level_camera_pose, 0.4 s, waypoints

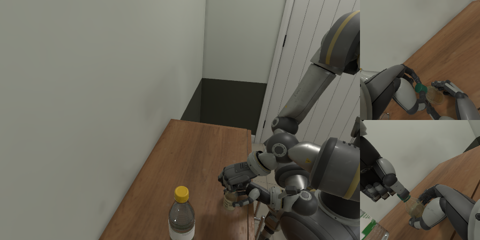R 153 534 415, -93 18 -33, -33 0 94, 36, tips 13 14 105, 18 63 106, 3 63 106, -11 62 102, -24 58 92. L 150 491 413, 0 100 0, 98 0 -18, 7, tips 15 -24 90, 16 -52 92, 5 -37 53, -8 -34 48, -18 -34 43. Camera 581, 0 52 85, 100 1 0
R538633354407518467467500594036t500500500i500500500m500500500r500500500l500500500 L537623353500600500598500482007t500500500i500500500m500500500r500500500l500500500

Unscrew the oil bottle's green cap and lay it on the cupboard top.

R538634354407518467467500594045t500496500i500505500m500505500r500506500l501511500 L537623353500600500598500482000t500492497i501509496m500499499r499499499l500499499
